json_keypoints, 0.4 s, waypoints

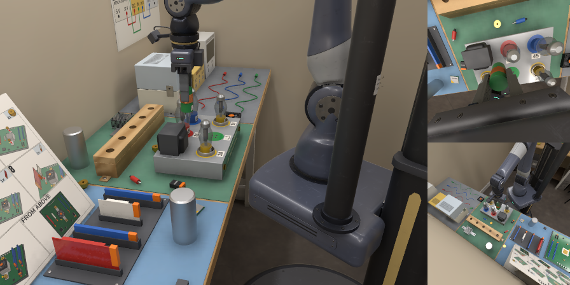R 381 160 188, 2 2 -100, 64 -77 0, 31. Base. Camera -297 705 517, 64 -60 -48, -69 -72 -2
{"arm": {"points": [378.9, 157.7, 308.5, 364.6, 179.1, 188.6, 396.8, 140.1, 188.4]}, "base": [0.0, 0.0, 0.000]}

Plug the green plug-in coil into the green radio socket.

{"arm": {"points": [347.9, 95.1, 268.5, 343.9, 104.9, 148.5, 354.8, 88.1, 148.5]}, "base": [0.0, 0.1, 0.000]}
